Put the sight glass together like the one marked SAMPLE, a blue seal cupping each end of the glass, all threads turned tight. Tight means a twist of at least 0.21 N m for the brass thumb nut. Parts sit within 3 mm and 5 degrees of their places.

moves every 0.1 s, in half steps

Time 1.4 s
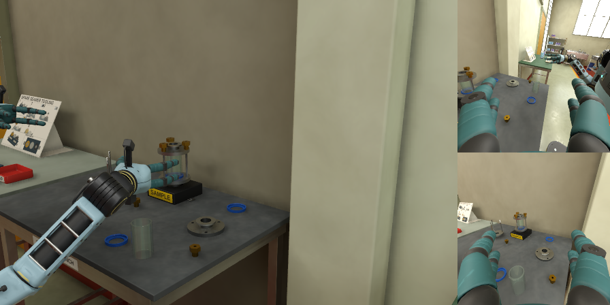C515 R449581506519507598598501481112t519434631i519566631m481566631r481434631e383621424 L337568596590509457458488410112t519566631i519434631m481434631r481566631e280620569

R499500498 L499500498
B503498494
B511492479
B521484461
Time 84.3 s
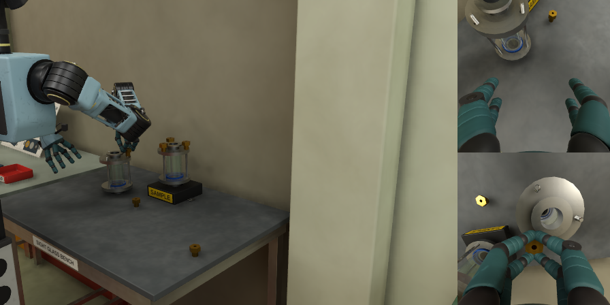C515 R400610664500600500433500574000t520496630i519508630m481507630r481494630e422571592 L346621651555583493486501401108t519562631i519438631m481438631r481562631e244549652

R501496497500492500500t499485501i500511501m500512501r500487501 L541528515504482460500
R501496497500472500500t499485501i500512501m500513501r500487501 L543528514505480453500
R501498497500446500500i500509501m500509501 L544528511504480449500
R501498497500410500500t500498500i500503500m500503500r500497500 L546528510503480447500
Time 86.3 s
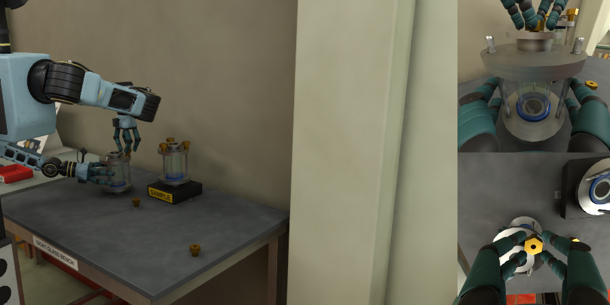C515 R400610664501600500579500439021t518482631i519519631m481519631r481481631e431556594 L384635661597517516516500401108t519562631i519438631m481438631r481562631e266587638

R501498497500350500500
R501498497498350501500
R501500497498350501500
R501498497500350500500
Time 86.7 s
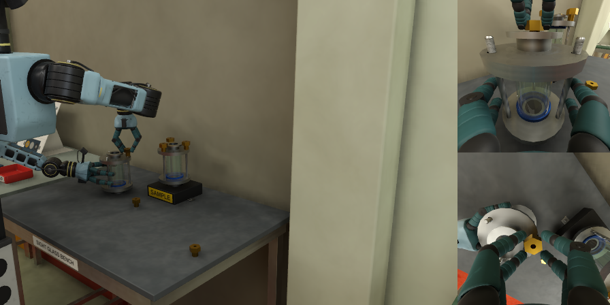C515 R400610664501600500598499517021t518482631i519519631m481519631r481481631e432553594 L384635661597517516516500401108t519562631i519438631m481438631r481562631e266587637

R499500498501350502500
R501498497500350500500
R501498497500358500500
R501498497500396500500
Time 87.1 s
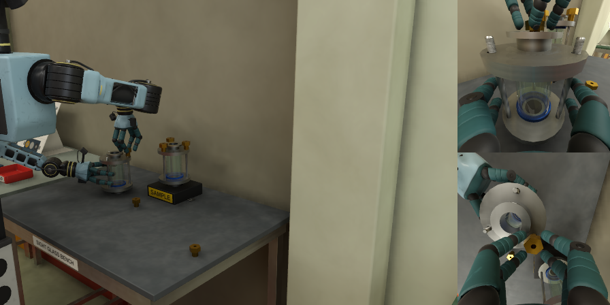C515 R400610664500600500554500584021t518482631i519519631m481519631r481481631e433551594 L384635661597517516517500401108t519562631i519438631m481438631r481562631e265587637

R501498497500440500500
hold
hold
hold
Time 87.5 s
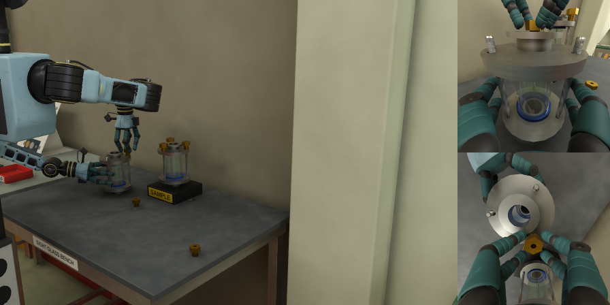C515 R400610664500600500530500595021t518482631i519519631m481519631r481481631e433550594 L384635661597517516517500401108t519562631i519438631m481438631r481562631e265587637

hold
hold
hold
L501498497
L502498496
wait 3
R498500497t500504500i500496500m500496500r500504500
